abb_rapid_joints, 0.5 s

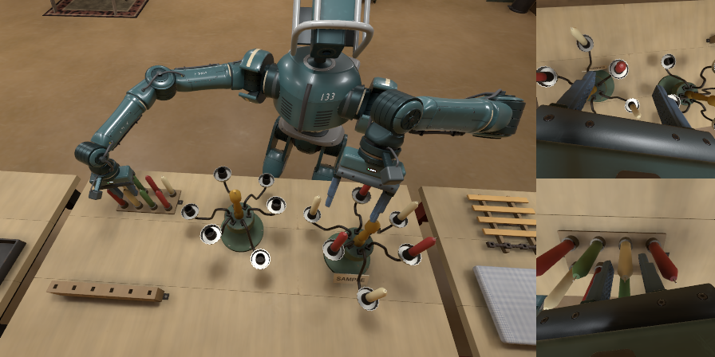R joints 105 48 -123 50 -68 80 -36, 560 -480 105, 0 1 -100, 55 -83 -1, 38. L joints 137 43 -105 96 -74 89 52, 490 203 383, 42 0 -91, 1 -100 1, 85. Torso joints 337. Base. Camera 781 126 846, -52 -20 -83, -38 93 1
T_ROB_R: MoveAbsJ [104.9,48.2,-123.0,50.3,-67.8,80.2,-36.4], vmax, fine, tool0;
T_ROB_R: g_MoveTo 37.7;
T_ROB_L: MoveAbsJ [137.3,42.6,-105.0,95.9,-73.8,88.7,52.0], vmax, fine, tool0;
T_ROB_L: g_MoveTo 84.6;
Set_torso [336.6];
Set_base [0.0,0.0,0.0];

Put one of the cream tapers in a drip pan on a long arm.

T_ROB_R: MoveAbsJ [102.4,48.1,-122.7,49.8,-67.7,78.0,-36.6], vmax, fine, tool0;
T_ROB_R: g_MoveTo 0.0;
T_ROB_L: MoveAbsJ [137.2,42.5,-105.0,95.8,-73.8,88.7,51.9], vmax, fine, tool0;
Set_base [-0.1,0.1,0.0];
